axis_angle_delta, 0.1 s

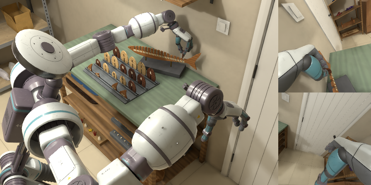R 616 -560 516, 0 0 -100, 100 0 0, 119, tips 21 -14 152, 30 130 154, 6 130 155. L 1018 354 190, 4 -5 -100, -68 73 -6, 1, tips 21 -45 153, 29 -65 155, 5 -67 153. Base. Camera 57 -1144 1360, 29 70 -65, 91 -41 -3

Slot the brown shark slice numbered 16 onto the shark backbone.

right position: 0.0 0.0 0.0
left position: 0.0 0.0 -1.1; rotation: 0.13 0.32 0.94 0.6; gripper: 0.0; thumb: 0.2 -1.5 -0.5; index: 0.0 1.2 -0.5; middle: 0.0 0.4 -0.2
base: 0.0 0.0 0.0
